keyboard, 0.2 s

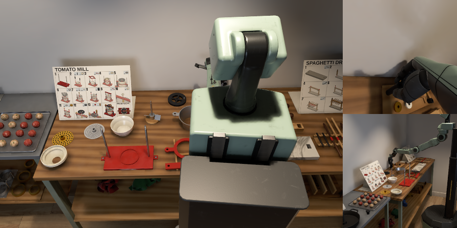R 250 1054 1272, 0 100 0, 56 0 83, 15, tips 20 36 149, 31 70 151, 8 70 150, -14 48 80. Base. Camera 1948, -1 72 70, 100 2 0

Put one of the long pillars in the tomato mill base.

> x15 thumb 1 9 -3 index -1 -4 -1 middle 0 -4 -2 ring 0 -1 -4
